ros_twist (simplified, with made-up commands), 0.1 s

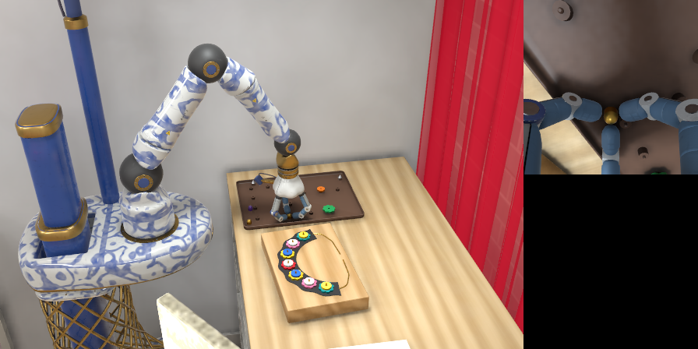R 459 67 849, 1 1 -100, 82 57 1, 20, tips 0 -18 132, 16 9 133, -16 9 133. Base. Camera 245 -1366 1871, 8 85 -52, 99 -12 -4

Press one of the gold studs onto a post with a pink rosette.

twist: {linear: {x: 0.000, y: 0.000, z: 0.000}, angular: {x: 0.00, y: 0.00, z: 0.00}}
gripper: {position: 0.011}
thumb: {thumb_x: 0.000, thumb_y: 0.000, thumb_z: 0.000}
index: {index_x: 0.000, index_y: 0.000, index_z: 0.000}
middle: {middle_x: 0.000, middle_y: 0.000, middle_z: 0.000}
cmd_vel: {linear: {x: 0.000, y: 0.000}, angular: {z: 0.00}}
